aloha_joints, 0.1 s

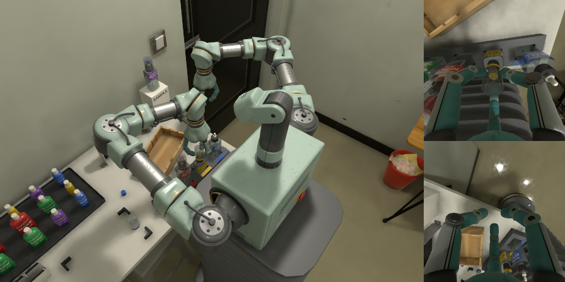R joints 97 52 -94 99 -121 110 17, 503 -301 1030, 0 0 -100, -100 9 0, 28, tips 0 -22 147, 19 11 146, -19 11 147. L joints 103 2 -97 111 -105 95 10, 334 -68 1033, -7 2 -100, 37 -93 -4, 30, tips 0 21 146, 21 -13 146, -20 -12 146. Torso joints 414. Base. Camera -177 450 1958, 42 -49 -77, -77 -64 -2
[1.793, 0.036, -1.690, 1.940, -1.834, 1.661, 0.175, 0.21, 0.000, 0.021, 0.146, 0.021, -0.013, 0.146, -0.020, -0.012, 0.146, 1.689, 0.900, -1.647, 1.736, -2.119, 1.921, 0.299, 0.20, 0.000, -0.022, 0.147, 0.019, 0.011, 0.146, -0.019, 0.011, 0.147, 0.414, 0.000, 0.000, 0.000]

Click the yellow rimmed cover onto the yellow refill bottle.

[1.781, 0.037, -1.697, 1.945, -1.848, 1.651, 0.186, 0.11, 0.000, 0.016, 0.144, 0.008, -0.009, 0.141, -0.006, -0.007, 0.139, 1.689, 0.900, -1.647, 1.736, -2.119, 1.921, 0.299, 0.20, 0.000, -0.022, 0.147, 0.019, 0.011, 0.147, -0.020, 0.011, 0.146, 0.414, 0.000, 0.000, 0.000]
